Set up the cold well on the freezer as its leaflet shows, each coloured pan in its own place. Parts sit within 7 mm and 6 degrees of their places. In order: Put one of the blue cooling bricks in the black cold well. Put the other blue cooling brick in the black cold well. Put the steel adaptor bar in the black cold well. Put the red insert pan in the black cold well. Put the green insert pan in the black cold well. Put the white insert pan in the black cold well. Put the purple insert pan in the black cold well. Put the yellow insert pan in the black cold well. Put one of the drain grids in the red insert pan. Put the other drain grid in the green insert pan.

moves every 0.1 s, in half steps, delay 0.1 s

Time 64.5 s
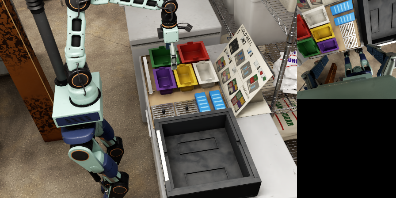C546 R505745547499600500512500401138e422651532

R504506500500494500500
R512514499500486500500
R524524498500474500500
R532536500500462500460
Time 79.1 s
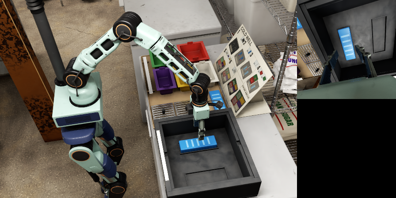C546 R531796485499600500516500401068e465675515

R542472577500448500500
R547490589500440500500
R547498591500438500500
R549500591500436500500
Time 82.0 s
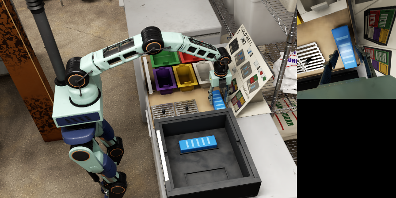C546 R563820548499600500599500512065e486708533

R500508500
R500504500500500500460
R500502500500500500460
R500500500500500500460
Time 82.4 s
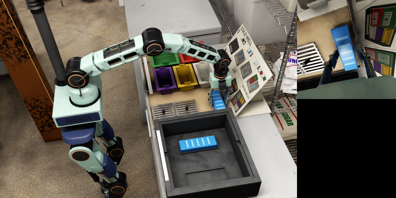C546 R563822548500600501599500512062e487710533

R500500500500500500460
R500500500500500500490
R500500500500500500490
R500498500500500500490
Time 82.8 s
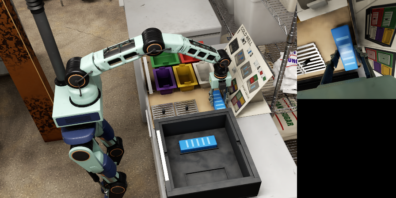C546 R562822548499600501599501512055e487710533

R500486500
R500470500
R500442500
R500416498
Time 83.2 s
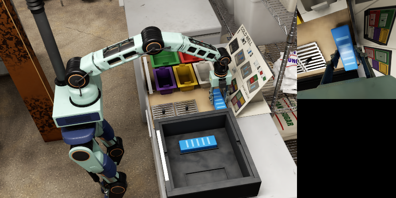C546 R562818548499600501599501512055e486708533

R497392492500504500500
R492382479500510500500
R486394451500520500500e467438486
R478414423500530502500e466442476
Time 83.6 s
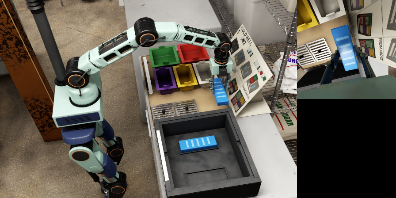C546 R562795545500600501600500507055e481696531

R473446400500540502500
R469474384500548500500
R467490376500552500500
R465496374498552502500
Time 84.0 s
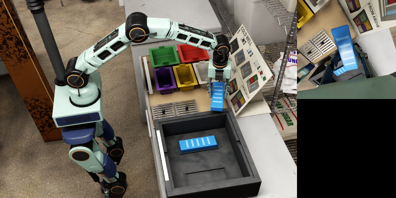C546 R556785522500600501597500474055e474684524

R465498378498550502500
R465500376498552500500
R465498376500552500500
R467496378500550500500
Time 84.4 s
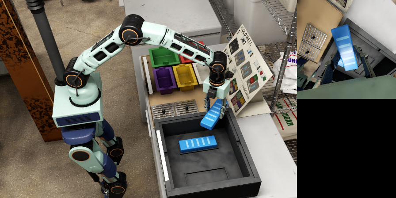C546 R548785495500600500579500439055e470680515

R467498378498550500500
R465498378498550500500
R465498378498552500500
R467500376500552500500
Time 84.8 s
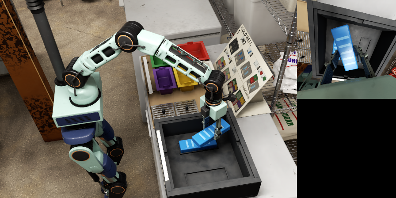C546 R541785468500600500550500413055e468681505

R468508386500546500500
R470520396498542500500
R479548427498530500500
R489572457498518498500
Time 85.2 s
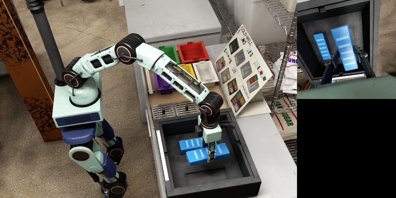C546 R535788444499600500518500402055e468686494

R496580478498510498500
R500566496
R500542502
R500524502
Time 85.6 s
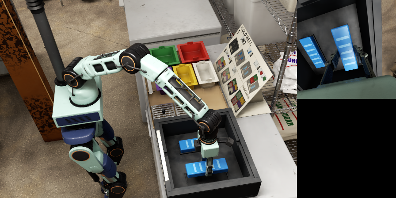C546 R534804440500600500512500401055e471694489

R500508500
hold
hold
R500500500
R500500500
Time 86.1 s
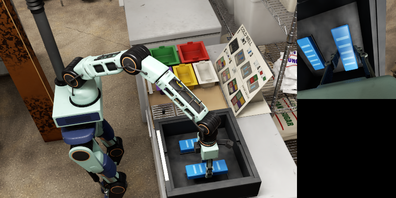C546 R534806440500600499512499401055e472696489

hold
hold
R500506502
R502518502502500502500
R502534502
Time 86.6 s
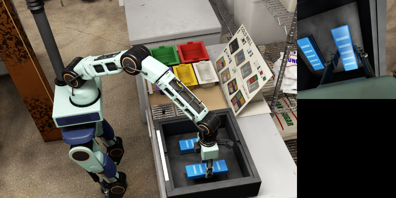C546 R534807440500600499512499401055e472696489

R504544500
R502542500
R502530500
R500518500
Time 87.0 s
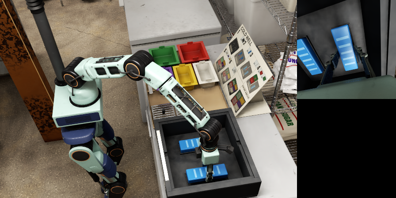C546 R534816441499600501512501401055e474702487

R500510500
R500504500
R500502500
hold
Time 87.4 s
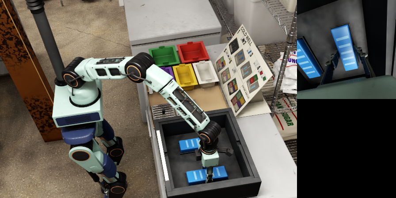C546 R534819441499600500512501401055e475704487

hold
R500500500500500500513
hold
hold
hold
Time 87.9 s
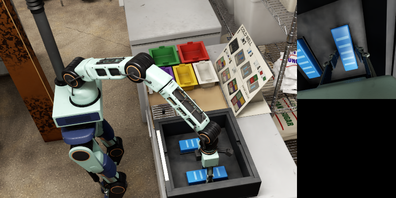C546 R535819440500600501512501401068e475704487

R498494500
R498484500
R500462500
R500438500
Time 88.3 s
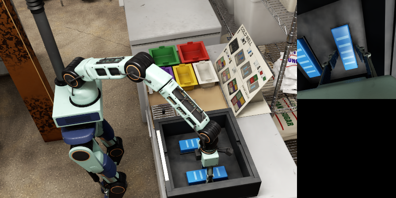C546 R534817440500600501512501401068e474703487

R498414506500498500500
R493398517500496500500e478440528
R487404535502492500500e473432536
R476426562502484500500
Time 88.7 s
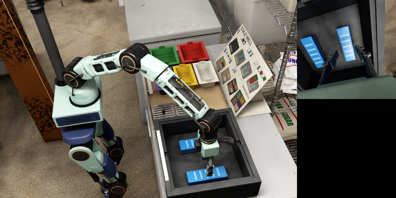C546 R534803441500600500513500401068e470692491

R468456585500478500500
R461478603500474500500
R458494611500470498460
R456500614502470498500
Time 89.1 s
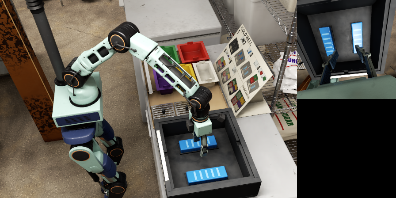C546 R527789459501600500528500404068e462676501

R456500614502470500500
R456500616500470500500
R458500615500470498500
R458500611500470498500
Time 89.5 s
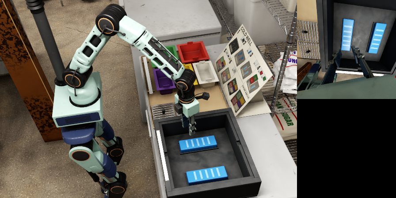C546 R517789484504600501550499413034e451664512

R458500613500472498500
R456500616500472498500
R457500618500470498500
R458500613500470498500
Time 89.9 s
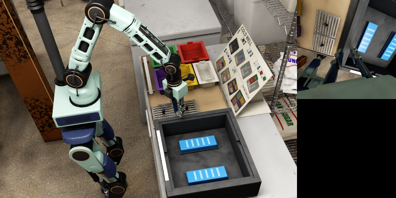C546 R508789509506600500568496426028e441657521

R456502614500470500500
R456500614500470498500
R456500616500470498500
R456500616498470498500
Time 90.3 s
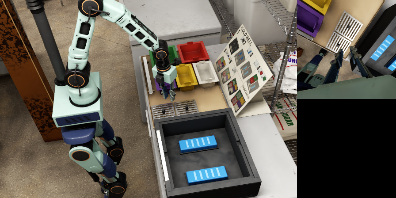C546 R498789534508600501582494444028e433654528

R458500613498472498500
R456500616500470498500
R458500613500470498500
R458500613498470498500
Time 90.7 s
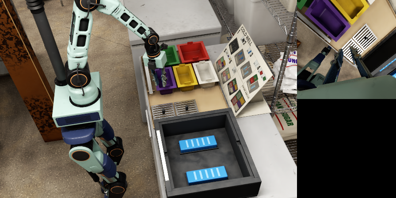C546 R489789559510600501593491464028e428652535

R458500615498472498500
R456500616498472498500
R456502614500470496500
R458504613500470496500
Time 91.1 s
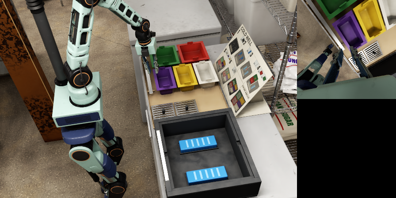C546 R479789584512599500598489485028e428653543

R458516609498472498500
R463532599498474498500
R473546574500480498500
R483552545500488498500
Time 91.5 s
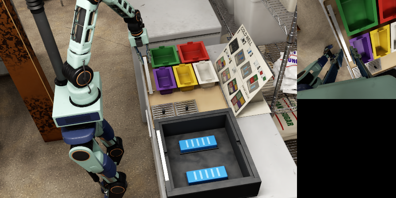C546 R470792607514599501599486506028e431657555

R493542519
R498526504
R500512500
R500506500
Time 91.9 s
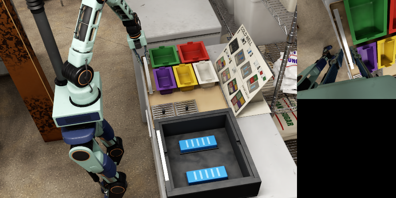C546 R468801613515599501598485512028e434662563

hold
hold
R502500498
hold
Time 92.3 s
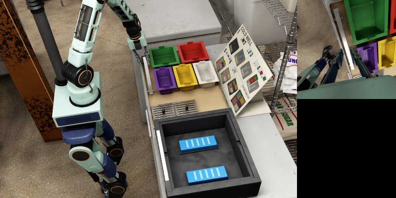C546 R468802613515599501598485512028e434663563

hold
hold
R500512500
R502528498e503512518
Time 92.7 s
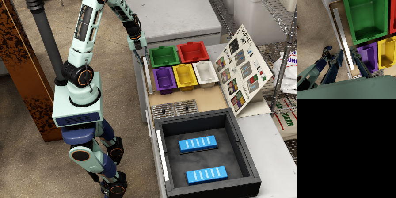C546 R468802613515599502598485512028e434663563

R506550498500498500500e512524531
R508566497e521534541
R508568497e523536542
R508556499e517532537
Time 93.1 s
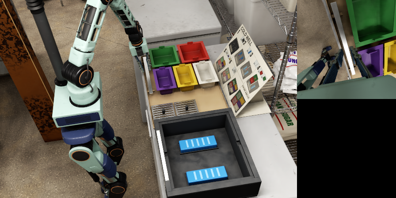C546 R469814612514599501598486512028e437668570

R506538500e510524525
R502520500e503512514
R502508500e500504506
R500504500500500500472e500502502
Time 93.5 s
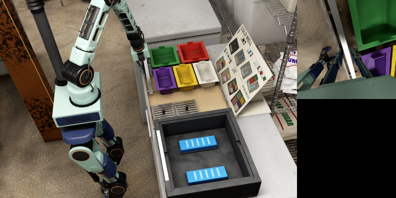C546 R470821612514599501598485512028e440673576

Re500502502
hold
hold
hold
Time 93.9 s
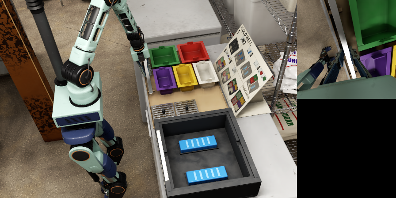C546 R470821612514599501598486512020e440673576

hold
R502500500
R502490500
R502474500
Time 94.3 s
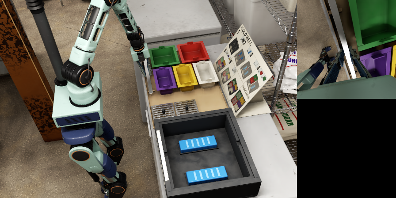C546 R470821612514599501598486512019e440673576

R500446500
R500420498
R500396498
R501386492500502502500
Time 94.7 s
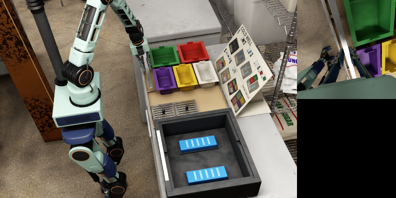C546 R470807612515599502598485512019e437667568

R510398473502508502500
R520416450504514504500
R532448419504522504500
R541476397504530506500
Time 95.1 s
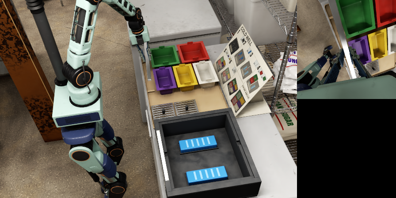C546 R473787604514599503599486505019e430656552

R546492386506534506500
R546498384506534506500
R545500382504534506500
R545500382504534504500
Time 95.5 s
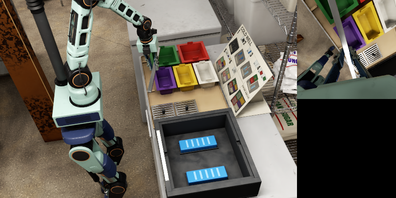C546 R483785580510599506597491479019e427653539

R545498382504534504500
R545498382504534506500
R547500382502534506500
R547500382502536506500
